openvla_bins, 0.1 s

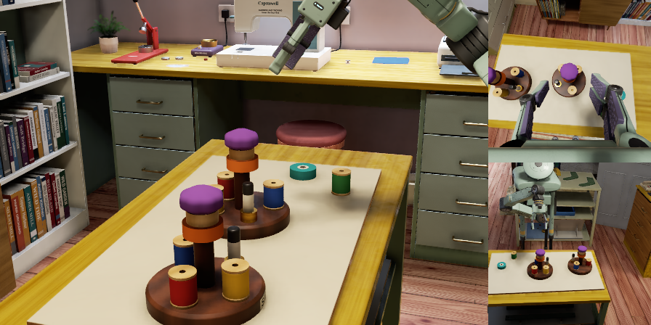R 68 -181 1149, -53 74 41, 24 -33 91, 72. Base. Camera 537, -2 -94 -33

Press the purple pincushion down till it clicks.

129 128 127 129 126 130 228 128 128 128
